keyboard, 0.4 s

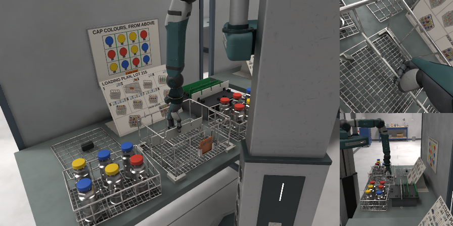R 19 604 972, 44 78 -44, -54 62 56, 0, tips 20 60 115, 23 69 97, 5 71 103. Base. Camera 1443, -3 46 89, 100 6 0

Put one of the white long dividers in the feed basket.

> f9 w1
